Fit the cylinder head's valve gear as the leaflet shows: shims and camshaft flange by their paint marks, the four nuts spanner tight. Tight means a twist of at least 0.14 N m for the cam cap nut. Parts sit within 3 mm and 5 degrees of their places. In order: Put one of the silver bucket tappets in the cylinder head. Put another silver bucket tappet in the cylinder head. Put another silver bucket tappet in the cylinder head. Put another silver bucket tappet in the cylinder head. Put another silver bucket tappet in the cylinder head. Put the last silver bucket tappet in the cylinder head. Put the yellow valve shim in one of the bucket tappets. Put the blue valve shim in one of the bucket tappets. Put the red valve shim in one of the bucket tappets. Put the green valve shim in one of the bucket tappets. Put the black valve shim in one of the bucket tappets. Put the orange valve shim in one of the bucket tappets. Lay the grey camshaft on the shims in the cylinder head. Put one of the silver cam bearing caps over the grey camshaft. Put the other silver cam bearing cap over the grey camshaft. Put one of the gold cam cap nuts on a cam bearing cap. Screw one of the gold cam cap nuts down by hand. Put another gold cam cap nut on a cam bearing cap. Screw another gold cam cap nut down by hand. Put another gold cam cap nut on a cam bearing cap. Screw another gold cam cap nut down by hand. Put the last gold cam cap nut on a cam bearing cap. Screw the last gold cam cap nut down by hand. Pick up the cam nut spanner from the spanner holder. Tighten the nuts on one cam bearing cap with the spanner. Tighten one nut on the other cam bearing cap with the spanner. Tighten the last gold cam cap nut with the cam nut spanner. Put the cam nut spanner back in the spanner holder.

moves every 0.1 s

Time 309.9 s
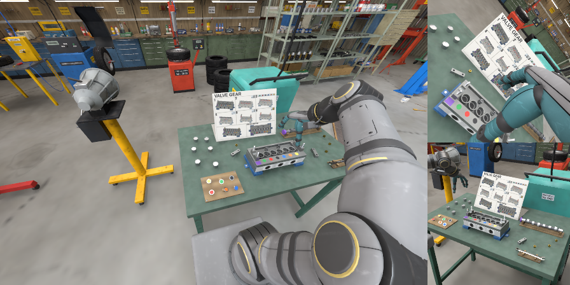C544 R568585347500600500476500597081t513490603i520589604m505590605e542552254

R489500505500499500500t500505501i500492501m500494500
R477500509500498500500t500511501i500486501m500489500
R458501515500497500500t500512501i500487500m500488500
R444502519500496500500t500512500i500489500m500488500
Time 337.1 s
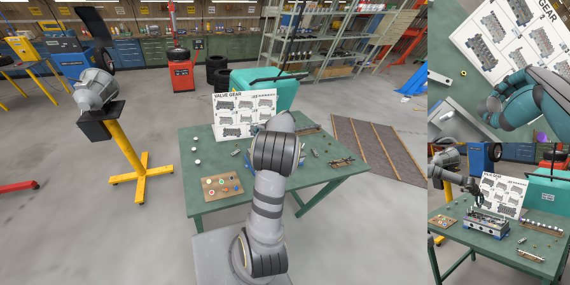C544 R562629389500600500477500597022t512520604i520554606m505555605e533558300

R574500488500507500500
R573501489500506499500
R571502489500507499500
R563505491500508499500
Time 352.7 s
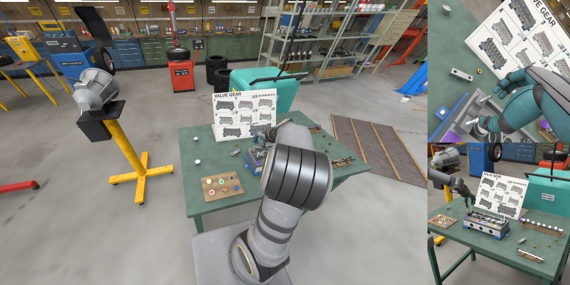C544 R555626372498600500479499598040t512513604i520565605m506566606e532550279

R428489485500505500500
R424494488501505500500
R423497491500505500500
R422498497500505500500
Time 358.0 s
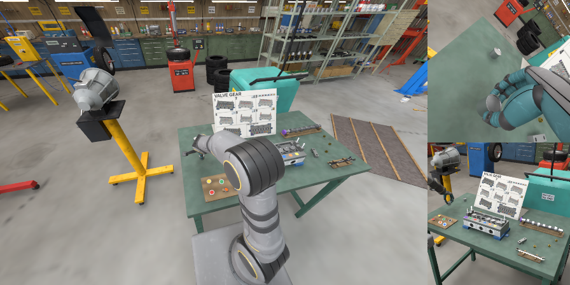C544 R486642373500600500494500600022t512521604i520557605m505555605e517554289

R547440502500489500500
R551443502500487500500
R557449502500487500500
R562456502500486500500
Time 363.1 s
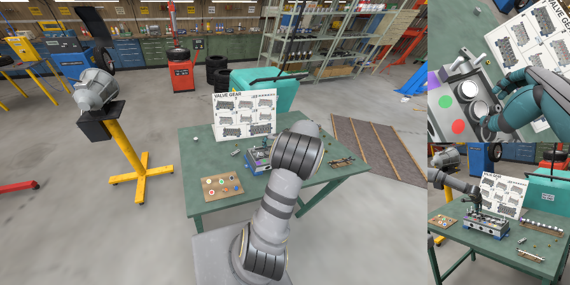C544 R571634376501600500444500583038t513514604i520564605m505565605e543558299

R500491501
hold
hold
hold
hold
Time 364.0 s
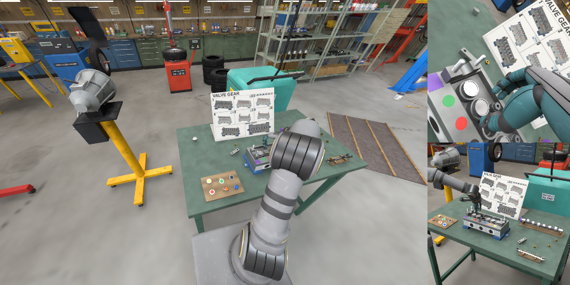C544 R571632376501600500444501583038t513514604i520564605m505565605e543558299

R498499499 B490537462
B488545453
B487553445
B486559438
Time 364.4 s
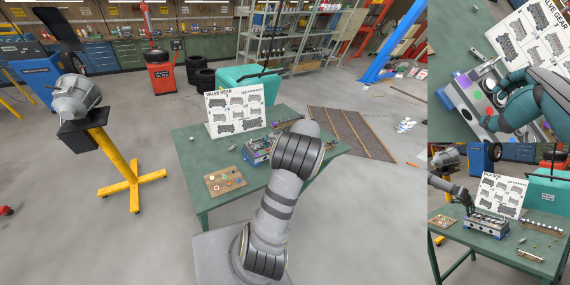C544 R571632376501600500444500583038t513514604i520564605m505565605e544558301

B485565433
B484569428
B483572425
B483573424
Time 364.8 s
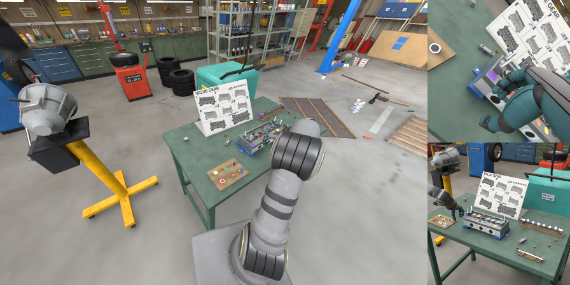C544 R571632376501600500444500583038t513514604i520564605m505565605e544558301

B483573424
B484572425
B484569428
B485565432
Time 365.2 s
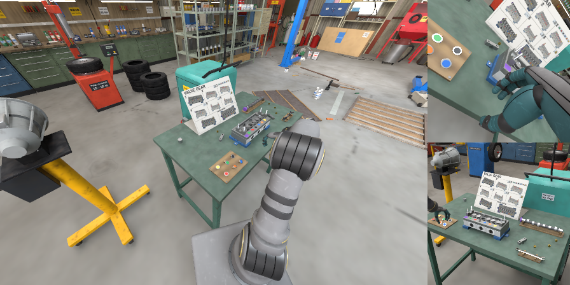C544 R571632376501600500444500583038t513514604i520564605m505565605e545558301

B485560437
B487554444
B488546452
B490538461
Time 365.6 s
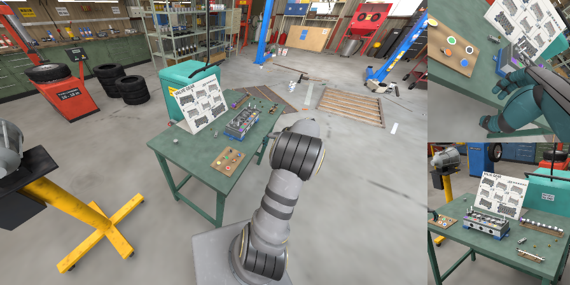C544 R572632376501600500444500583038t513514604i520564605m505565605e544558300

B492528470
B495519480
B498509489
B502506489
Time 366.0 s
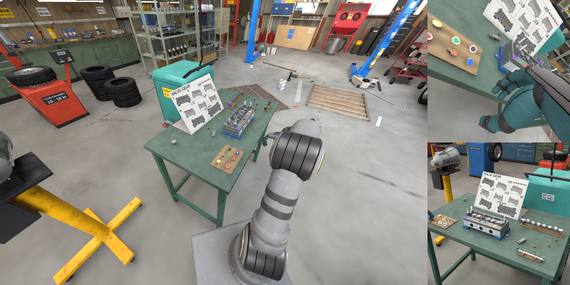C544 R572632376501600500444500583038t513514604i520564605m505565605e543558299

B509511477
B516520459
B522527444
B524530436
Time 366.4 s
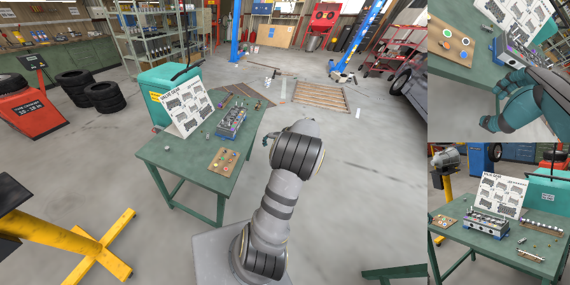C544 R571632376501600500444500583038t513514604i520564605m505565605e543558298

B524529437
B521525446
B515518461
B507509480
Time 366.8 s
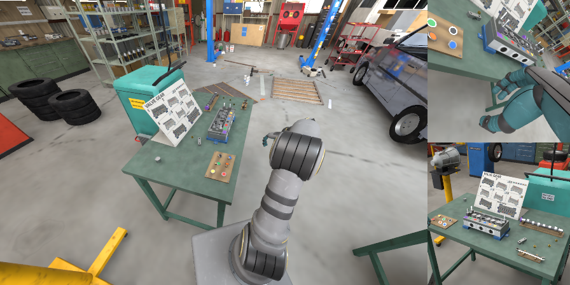C544 R572632376501600500444501583038t513514604i520564605m505565605e543558298

hold
hold
hold
hold
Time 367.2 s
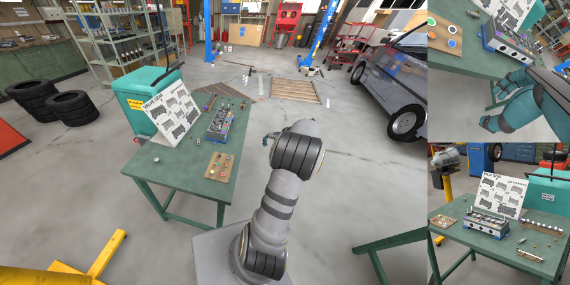C544 R571632376501600500444500583038t513514604i520564605m505565605e543558299

hold
hold
R489500500t500499500i500501500m500501500
R476500500
R457500501500501500500
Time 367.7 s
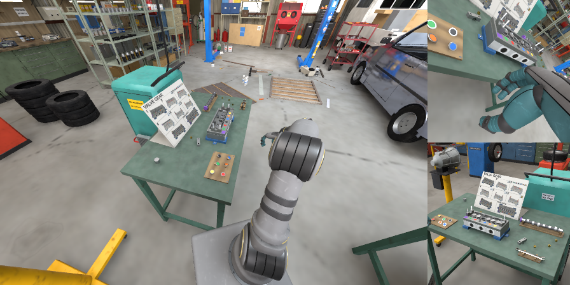C544 R569632376501600500444500583039t513514604i520565605m505565605e542557298

R443499501
R432499501
R426499500500501500500
R424500500
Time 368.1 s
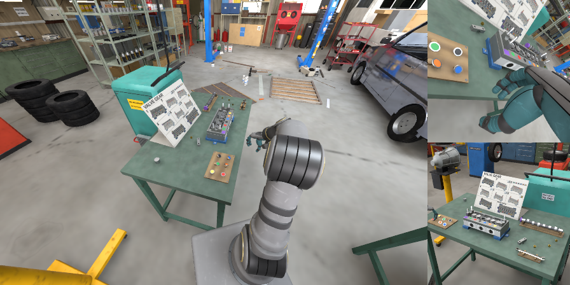C544 R548632376501600500445501583040t513513604i520565605m505566605e536554292

R423500500500501500500
R423500500500501500500
R423500500500502501500
R422500500
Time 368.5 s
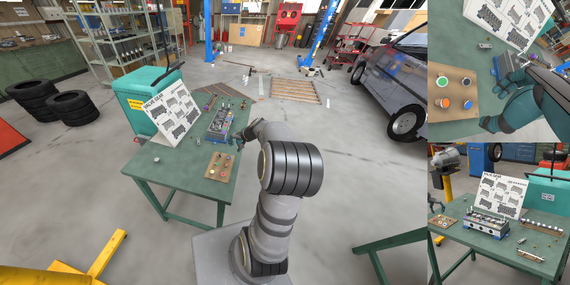C544 R527632376501600500446501584040t513513604i520565605m505566605e531552286

R422499500
R423500500500501500500
R423499501500501500500
R423500501
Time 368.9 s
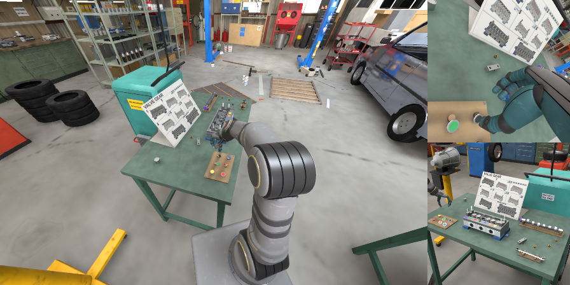C544 R501632376501600500447501585040t513513604i520565605m505566605e527551286

R423499501500501501500
R422499501
R422499500500502501500
R422500500
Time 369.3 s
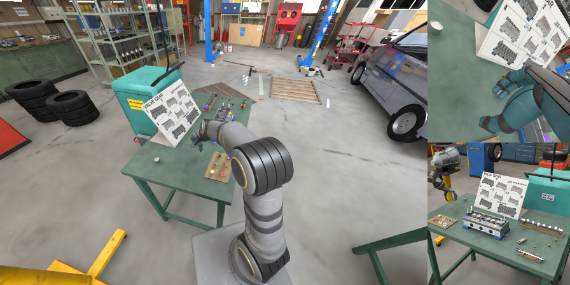C544 R480632377501600499448501585040t513513604i520565605m505566605e521553289

R423501500
R423503500501502501500
R424505500
R424509500
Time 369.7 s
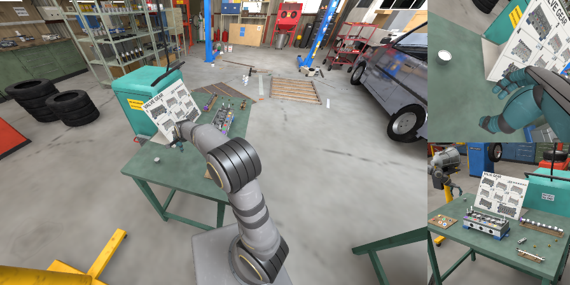C544 R457633376501600499450501586040t513513604i520565605m505566605e509558293

R425512500
R428517500500501500500
R432521500
R442522500501502501500
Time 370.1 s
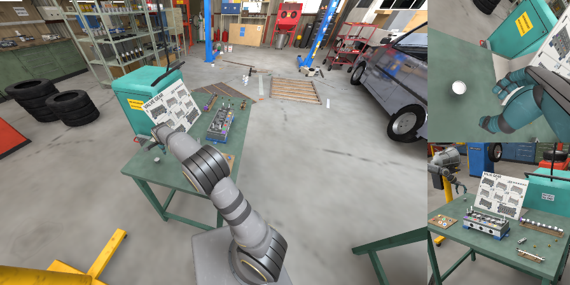C544 R432638377501600499451501587040t513513604i520565605m505566605e496567297

R452521500
R466517500
R478512500
R488507501
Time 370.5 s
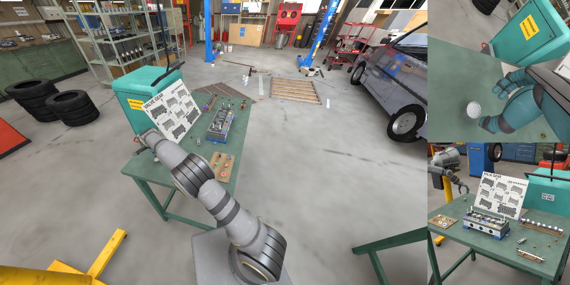C544 R421643376500600500452500588040t513513604i520565605m505566605e488576299

hold
R499501501
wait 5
R503499501
hold
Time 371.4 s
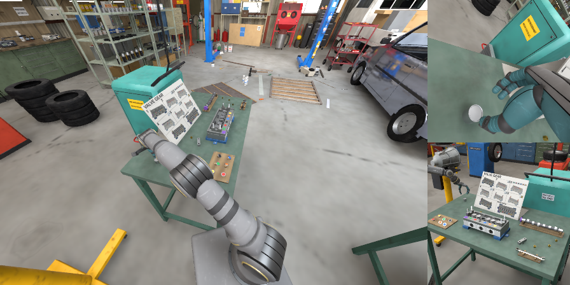C544 R420644377500600500452500588040t513513604i520565605m505566605e487578299

hold
hold
hold
R501508501
R501518501499500500500
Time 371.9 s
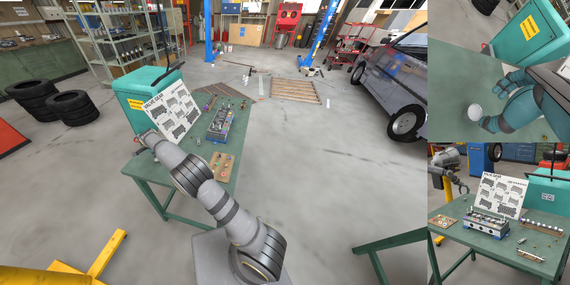C544 R420644377500600501452499588040t513513604i520565605m505566605e487578299

R501529501
R501533501
R502531500
R501525500t500503500i500498500m500497500
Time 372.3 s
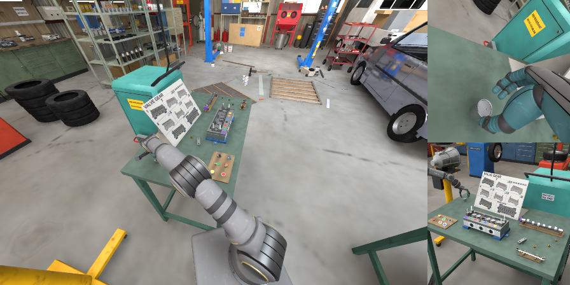C544 R420653377500600500452500588040t513513604i520565605m505566605e485581300

R501516500t500505500i500495501m500495500
R501509500t500505500m500495500
Rt500505500i500495500m500495500
Rt500504500i500493500m500495500
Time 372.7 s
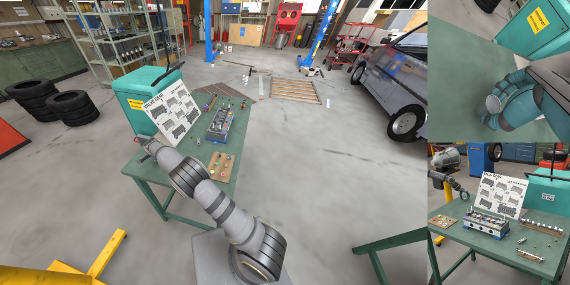C544 R420657377500600500452500588029t513518604i520560606m505560605e484582301

R501500500t500504500i500493500m500494500
Rt500501500i500499500m500494500
Ri499498500m500499500
Rt500507498i499494498m500498498
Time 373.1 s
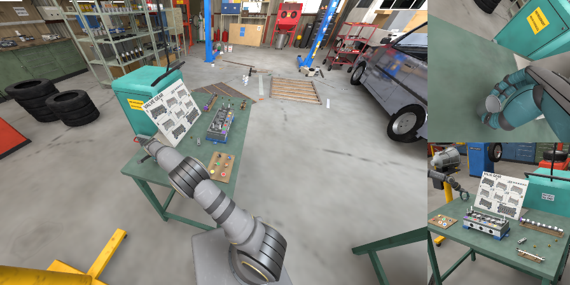C544 R420657377500600500452500588025t513519605i520557606m505556606e484582301

Rt501513497i499492498m500496498
Rt501513497m500495498
hold
Ri499493498
R502498501
R505489501
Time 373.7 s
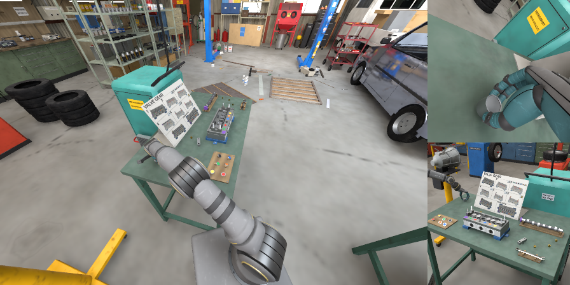C544 R420658377500600500452500588023t512520604i521555606m506555605e484582301

R512479503e506487495
R528471507e516476495
R545468511
R560473515
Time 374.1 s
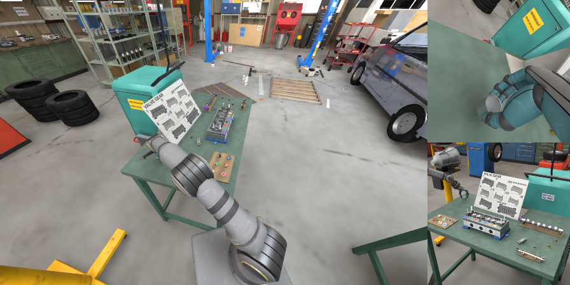C544 R427651379500600500452500587023t512520604i521555606m506555605e488577300

R567480516
R564488514t502514497i498492498m499495498
R556493512t502516496i498491498m499494498
R542496509
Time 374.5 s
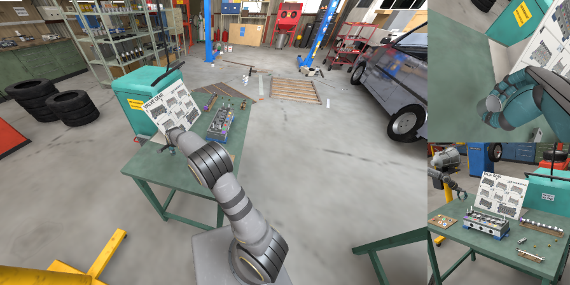C544 R445646383500600500452500588022t512521604i520556606m505555605e499568301

R529498507
R517499504
hold
R504499501
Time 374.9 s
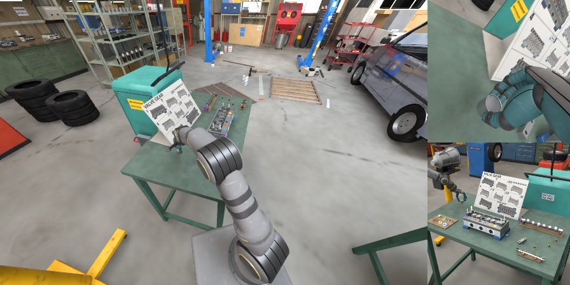C544 R453646384500600500452500587022t512521604i520556606m505555605e503566301

hold
hold
hold
hold
B501496504
